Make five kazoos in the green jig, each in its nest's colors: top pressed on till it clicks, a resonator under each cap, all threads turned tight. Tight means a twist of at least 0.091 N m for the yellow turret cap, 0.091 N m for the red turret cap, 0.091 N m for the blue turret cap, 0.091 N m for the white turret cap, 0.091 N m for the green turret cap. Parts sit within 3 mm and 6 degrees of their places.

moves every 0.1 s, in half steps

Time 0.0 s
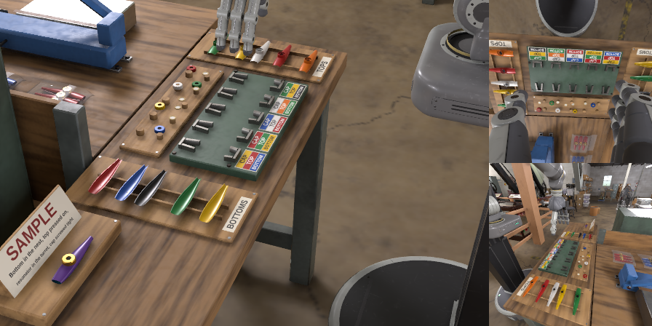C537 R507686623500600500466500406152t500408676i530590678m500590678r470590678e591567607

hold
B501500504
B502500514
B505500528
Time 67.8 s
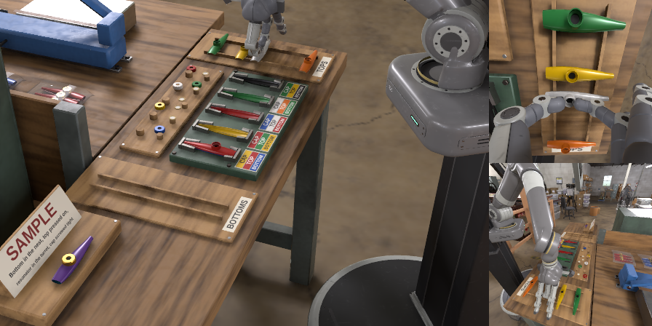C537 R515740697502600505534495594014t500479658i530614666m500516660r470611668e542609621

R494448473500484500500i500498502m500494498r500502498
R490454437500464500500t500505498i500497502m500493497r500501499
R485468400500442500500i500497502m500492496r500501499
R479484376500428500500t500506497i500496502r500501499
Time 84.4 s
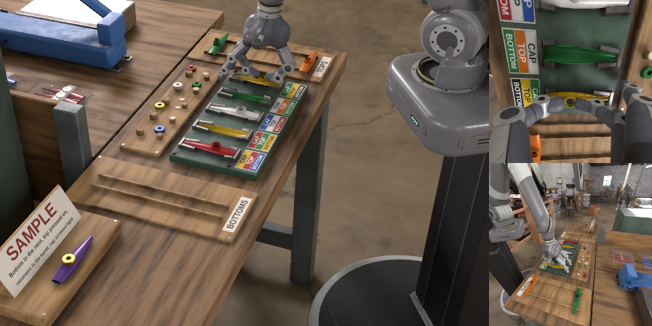C537 R516739657492600500406493534015t500478658i530595677m500517661r470595676e563590617

Rm500503500
Rt500499500i500514493m500502500r500513493
Rt500501500i500520488r500517491
Ri500520487r500521487
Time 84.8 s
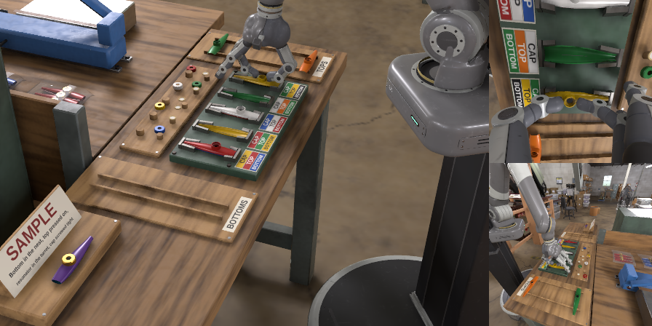C537 R516739657492600500406493534021t500476658i530602673m500520661r470601673e563590617

R500496500i500516488r500517488
R500488500i500511491
R497476506500504500500t500498500i500507494m500502499r500507495
R493460513500512500500i500504497r500504497
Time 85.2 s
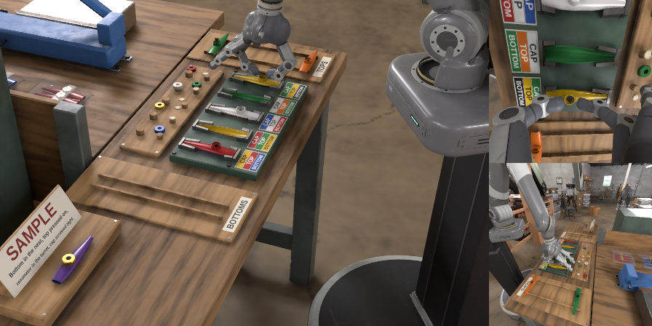C537 R515736657492600500407493536020t500477658i530622659m500521660r470622659e564589615

R479458534500532500500r500502498
R460470567500560498500i500501499m500501500
R443486593500582496500r500503497
R434498608500594498500r500503497
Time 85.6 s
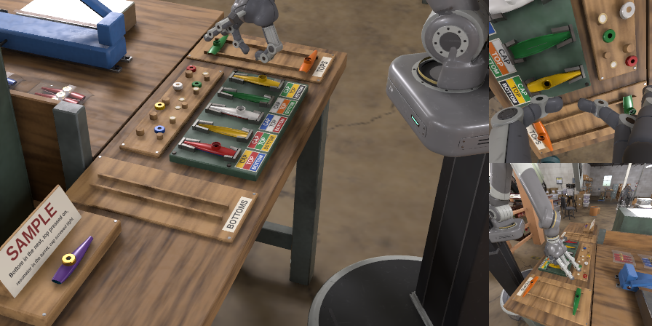C537 R507729671494600503430494571024t500475658i530624657m500522660r470620661e558592614

R431502612502600498500r500503497
R431502614502602498500r500503497
R434504608500596500500r500503497
R440504601500588500500r500503497
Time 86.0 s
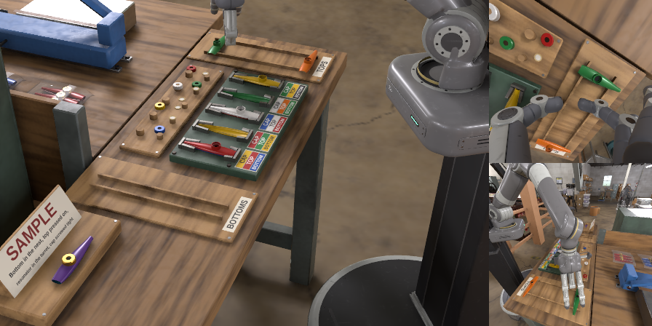C537 R494729693499600505490495599024t500475658i530624657m500522660r470619662e540611621

R454504580502570500500r500503497
R472504546502542500500r500503497
R488500521502518502500r500503497
Rr500504496
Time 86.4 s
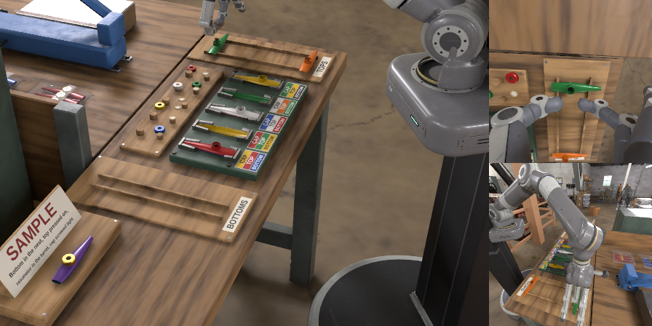C537 R485730707502600504535495594024t500475658i530624657m500522660r470616664e533624627

hold
Rr500506495
R500500500500500500500
hold
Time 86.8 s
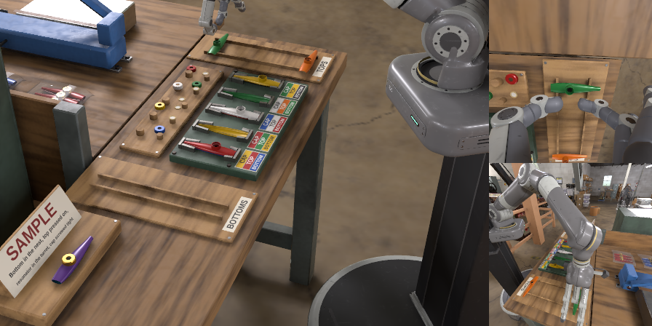C537 R485730707502600505535495594024t500475658i530624657m500522660r470617664e533624627

Rr500505496
Rr500505496
Rr500505496
R500506500r500504496
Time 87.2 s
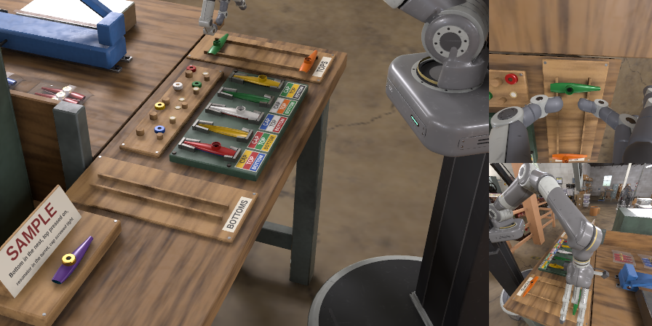C537 R485730708502600505535495593024t500475658i530624657m500522660r470622660e533624627

R500516500r500503497
R500528500500498500500
R502538500
R502540500
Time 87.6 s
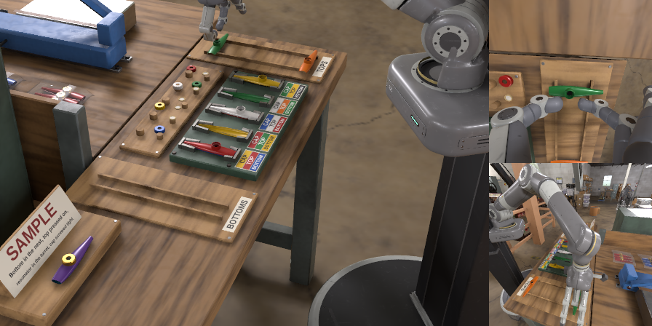C537 R486736708502600505534495594024t500475658i530624657m500522660r470624657e532627628

R500532500
R500522500
R502512500
R500504500
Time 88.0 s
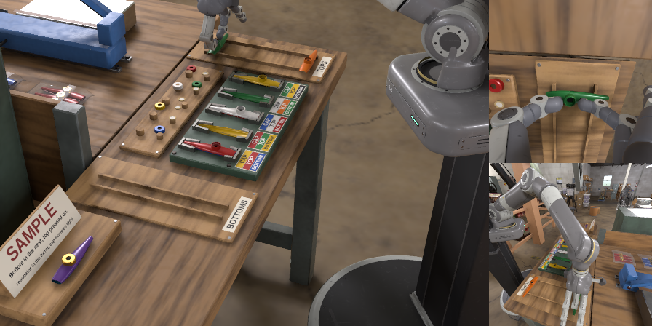C537 R486741708502600505534495594024t500475658i530624657m500522660r470625657e531629629

R500500500
hold
Rt500504500m500496500
Rt500505500m500495500
hold
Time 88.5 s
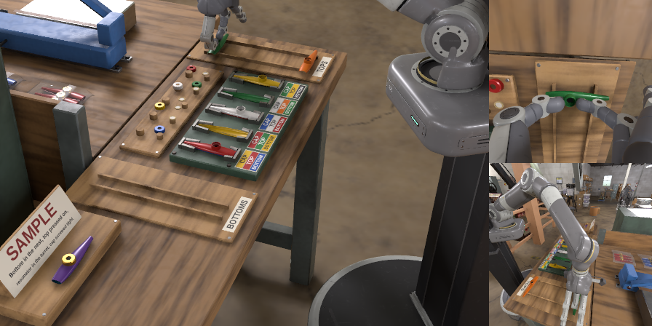C537 R486741708502600505534495594019t500478658i530624657m500520660r470625657e531629629

R500500500t500504500m500495500
Rm500495500
Rt500499500m500499500
Rt500500499i500498502m500497498r500498502
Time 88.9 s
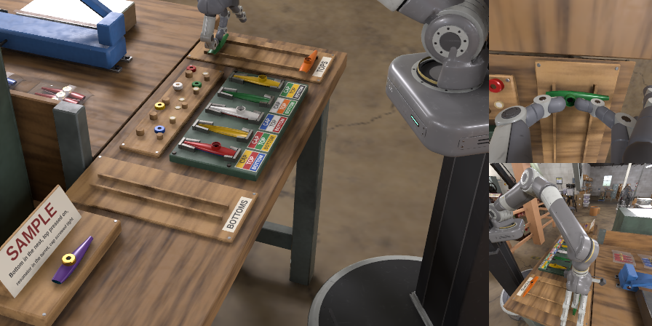C537 R486741708502600505534495594014t500479658i530624657m500517660r470625657e531629629

Rt500501498i500495504m500496497r500493506
Rt500503499i500493505m500495498
Ri500493506r500492506
Rt500504499i500494505m500494498r500492506
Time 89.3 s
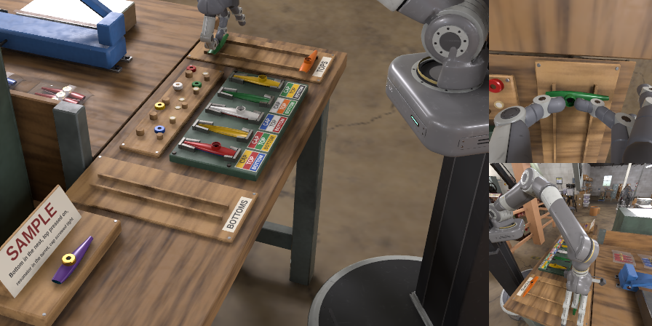C537 R486741708502600505534495594014t500479658i530617663m500517660r470616664e531629629

Rt500504498i500493505m500493497r500492506
Rt500505497i500492505m500492496r500492505
R500500500i500492505r500492505
R500494500i500492505r500492505
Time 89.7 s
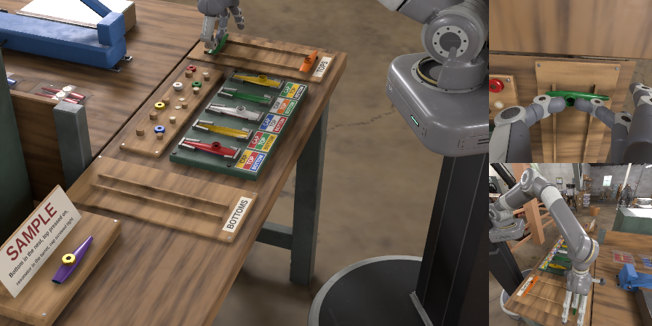C537 R486741708502600505534495594014t500480658i530608669m500517660r470606670e531629629

R500482498i500492505r500492505
R501462490500494500500t500505498i500492504r500493504
R502448474500488500500i500492504
R506452436500474500500i500493504
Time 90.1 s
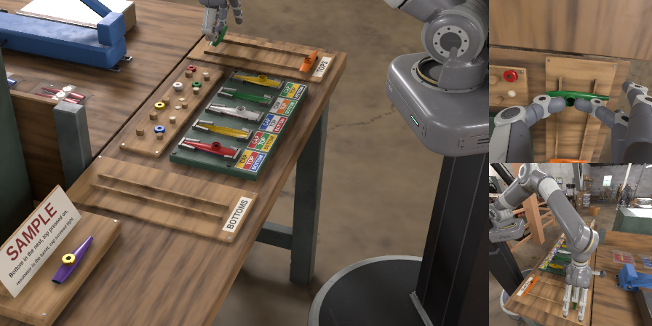C537 R486732704501600505527495596014t500480658i530599674m500517660r470599675e533624626

R509466400500458500500
R511482379500450498500r500498501
R512494369500446498500
R513500365500442498500
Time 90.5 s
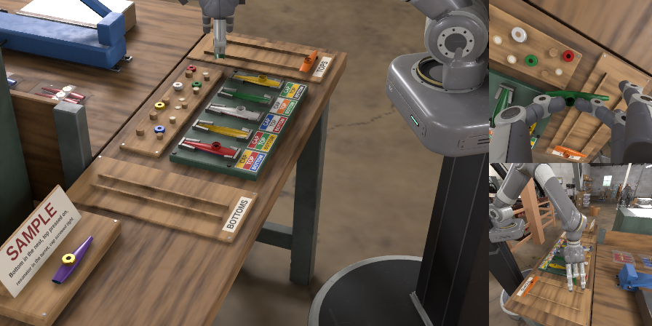C537 R488729680499600506494494600014t500480658i530595676m500516660r470598675e540606611

R513500363498442498500
R513500363498442498500
R513500365498444500500
R512500367500444500500
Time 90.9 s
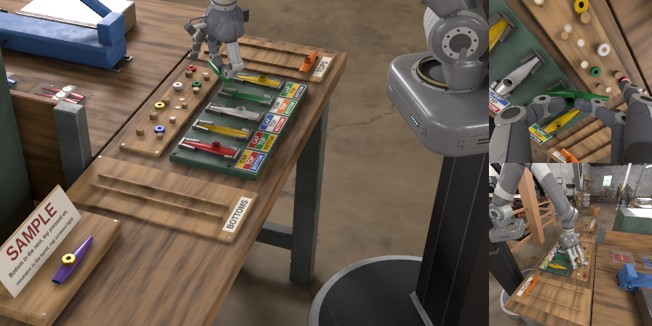C537 R491729646496600505446494584014t500480658i530595676m500516660r470597676e550594599

R515502365500444498500
R513504365498442498500
R512506367498444498500
R512508377498448498500
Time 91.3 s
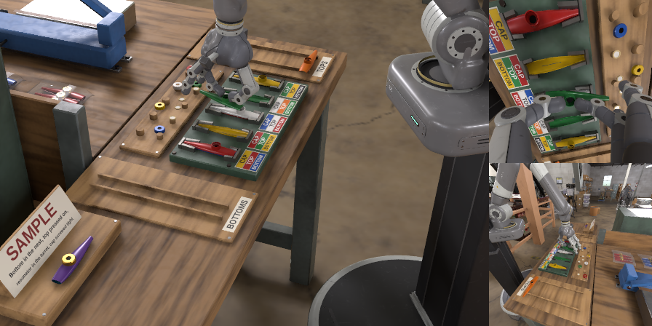C537 R494730616495600503415494553014t500480658i530595676m500516660r470597676e558588589

R510508392498454500500
R507504428498470500500
R504502462498484500500
R501500486
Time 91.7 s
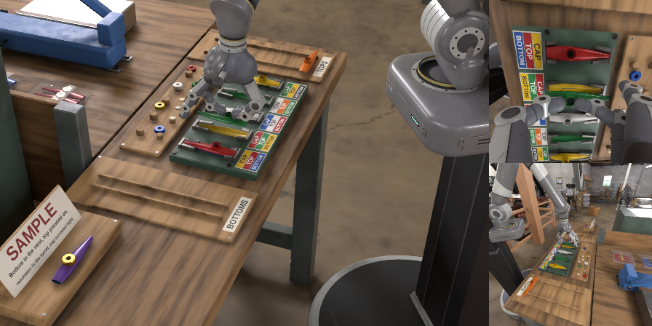C537 R496731602495600502406494534014t500480658i530595676m500516660r470597676e560586585

hold
hold
hold
hold
